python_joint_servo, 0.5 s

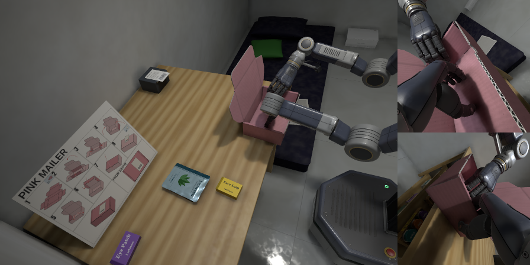R joints 19 30 -10 68 58 -81 -109, 576 -151 815, 47 20 -86, -3 98 21, 16, tips 16 44 122, 21 76 125, 4 74 124, -13 72 121, -28 78 109. L joints -15 42 7 54 33 -82 -91, 571 -7 798, 21 -4 -98, 9 100 -2, 58, tips 15 -10 124, 21 -82 125, 4 -84 125, -13 -85 121, -27 -87 110. Torso joints 566. Base. Camera 473 750 1613, 34 -56 -76, -91 -38 -14
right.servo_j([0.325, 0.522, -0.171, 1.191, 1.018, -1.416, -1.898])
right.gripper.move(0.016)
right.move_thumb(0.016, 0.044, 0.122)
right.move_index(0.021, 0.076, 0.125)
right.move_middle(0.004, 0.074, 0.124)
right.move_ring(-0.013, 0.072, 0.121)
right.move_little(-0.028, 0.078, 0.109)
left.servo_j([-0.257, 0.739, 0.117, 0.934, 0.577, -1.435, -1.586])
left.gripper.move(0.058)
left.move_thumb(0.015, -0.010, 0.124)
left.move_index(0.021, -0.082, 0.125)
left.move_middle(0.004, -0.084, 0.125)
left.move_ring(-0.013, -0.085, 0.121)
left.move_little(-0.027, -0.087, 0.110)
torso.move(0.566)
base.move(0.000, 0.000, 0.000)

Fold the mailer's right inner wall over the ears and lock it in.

right.servo_j([0.337, 0.531, -0.167, 1.190, 1.026, -1.436, -1.902])
right.gripper.move(0.001)
right.move_thumb(0.020, 0.074, 0.106)
right.move_index(0.020, 0.059, 0.121)
right.move_middle(0.005, 0.065, 0.122)
right.move_ring(-0.012, 0.068, 0.121)
right.move_little(-0.028, 0.073, 0.109)
left.servo_j([-0.257, 0.733, 0.113, 0.903, 0.563, -1.408, -1.598])
left.move_index(0.021, -0.083, 0.125)
base.move(0.000, 0.000, 0.001)
